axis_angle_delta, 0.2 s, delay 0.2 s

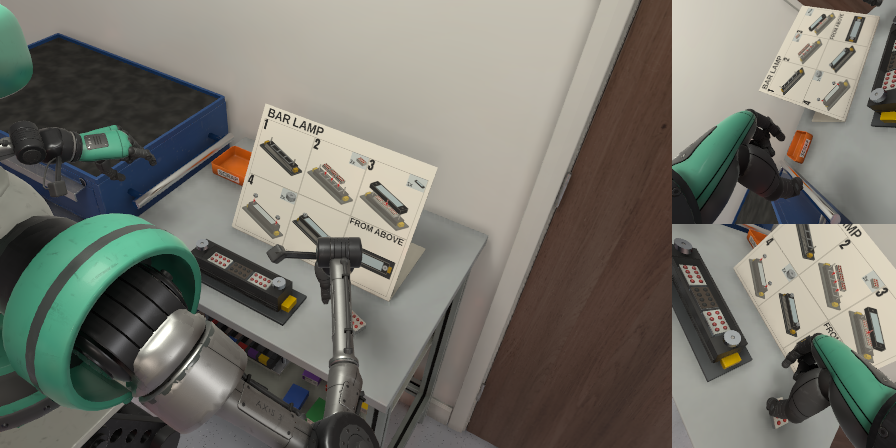R 450 -199 98, 0 0 -100, 85 53 0, 31, tips 15 15 124, 15 78 125, 6 44 74, -10 40 66, -21 39 59. L 430 266 190, 52 5 -85, -69 61 -39, 38, tips 15 -10 124, 15 -84 125, 6 -43 74, -10 -40 66, -22 -39 60. Base. Camera -199 -571 939, 65 36 -67, 52 -85 5

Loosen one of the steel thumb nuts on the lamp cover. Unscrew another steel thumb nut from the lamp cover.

right position: -0.9 2.7 0.2; rotation: 0.00 -0.01 -1.00 17.6; gripper: 3.0; thumb: 0.0 0.0 0.0; index: 0.0 -0.1 0.0; middle: 0.0 0.0 -0.1; ring: 0.0 0.0 0.0; little: 0.1 0.0 -0.1
left position: -0.4 -5.4 -2.5; rotation: 0.25 0.06 -0.97 13.9; gripper: 4.2; thumb: 0.0 0.2 0.0; index: 0.0 -0.2 -0.1; middle: 0.0 0.0 0.0; ring: 0.0 0.0 0.0; little: 0.0 0.0 0.0
base: 0.0 0.0 0.0
